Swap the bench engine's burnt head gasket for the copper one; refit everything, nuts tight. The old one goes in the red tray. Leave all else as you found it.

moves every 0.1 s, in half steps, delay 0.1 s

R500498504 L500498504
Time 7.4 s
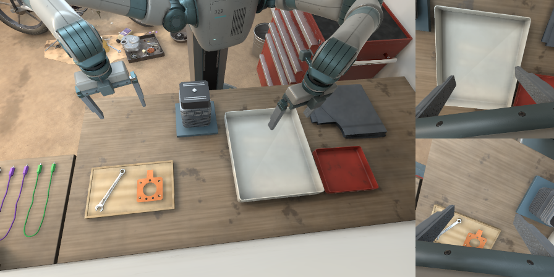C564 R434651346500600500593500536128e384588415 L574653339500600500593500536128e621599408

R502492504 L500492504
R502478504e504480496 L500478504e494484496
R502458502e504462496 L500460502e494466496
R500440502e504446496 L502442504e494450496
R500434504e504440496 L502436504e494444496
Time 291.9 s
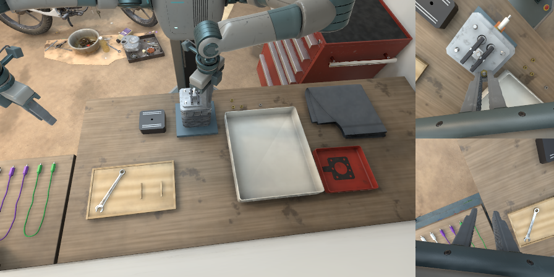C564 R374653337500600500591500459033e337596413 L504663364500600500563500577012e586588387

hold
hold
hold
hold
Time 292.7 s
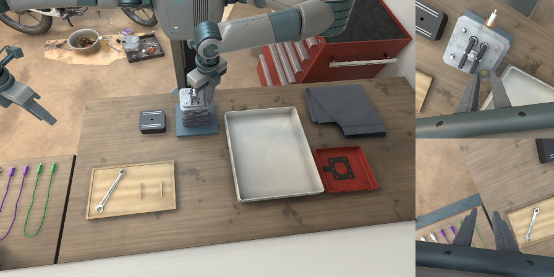C564 R374653337500600500591500459033e337596413 L504663364500600500574500567022e586589387

L503498512500352500500e491456515
L501498514500350500500e489458513
L501498512500350500500e487458513
L499498512500350500500e483456513
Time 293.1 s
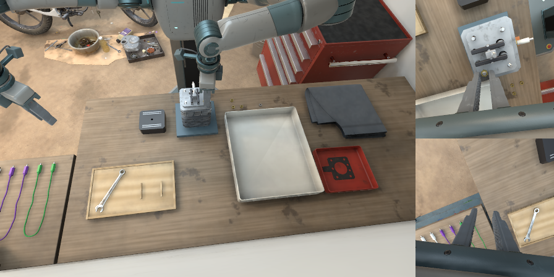C564 R374653337500600500591500459033e337596413 L504663365500600500493500600018e585582390

L497498510498350500500e479456514
L497498508500358500500e477456514
L496498506500396500500e483470509
L500498504500450500482
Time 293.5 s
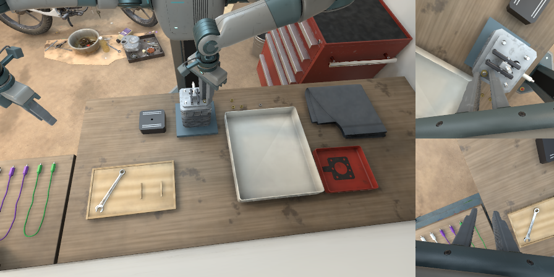C564 R374653337500600500591500459033e337596413 L504663367500600500422500562018e582574392

L502498502500524500500
L508498499500586500500
L508500497500626500500e519542485
L508500495500642500500
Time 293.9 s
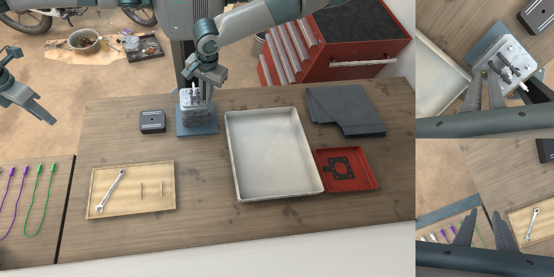C564 R373653337500600500591500459033e337596413 L504663367500600500414500552012e582574392

L506500494500648500500
L506500494500648500500
L503500492500650500500e509548483
L501500492500650500500e505544484
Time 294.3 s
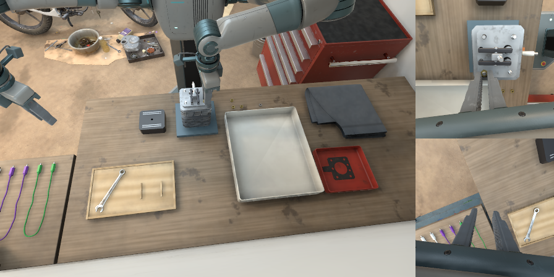C564 R374653337500600500591500459033e337596413 L504663365500600500486500599012e585581389

L499498492500650500500e501542484
L498498494500642500500e499540484
L498498496500602500500
L500498500500550500510
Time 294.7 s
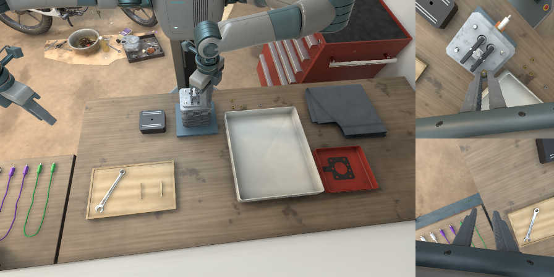C564 R373653337500600500591500459033e337596413 L504663364500600500563500577012e586588387

L504498504500476500506
L505500508500416500500
L505500510500374500500e497468510
L505498512498358500500e495458514
